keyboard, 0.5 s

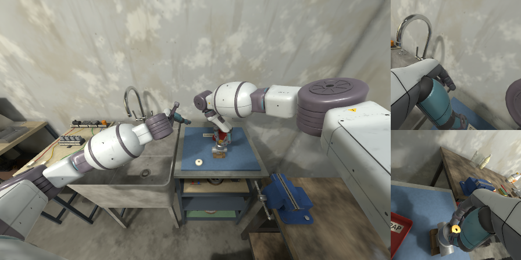R 146 515 551, -2 100 -1, 80 1 -60, 17, tips 22 40 153, 34 77 154, 9 78 154. L -69 403 606, 61 57 56, 68 -1 -73, 44, tips 22 -14 153, 22 -101 154, 8 -54 93. Camera 655, 0 62 78, 100 0 0

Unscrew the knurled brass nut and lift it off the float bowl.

R> a1 f1 w1 i1 q56 x15
